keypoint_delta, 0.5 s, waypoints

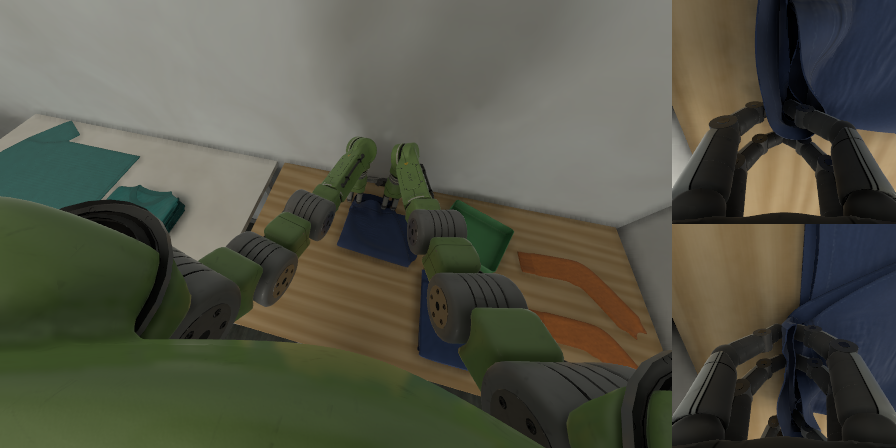R 211 755 507, 0 100 -1, -25 -1 -97, 0, tips 18 -6 146, 18 10 146, -18 14 145, -18 -3 144. L 78 752 530, 0 100 -1, -25 0 -97, 0, tips 19 6 145, 18 -10 146, -18 -6 144, -18 3 145. Base. Camera 790, 0 88 48, 100 0 0

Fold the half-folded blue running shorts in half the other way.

R500500502512500542491500462t500478501i500519501m500514502r500475503 L500500503490501460510501539t500522501i500482500m500480503r500524502 B500500500
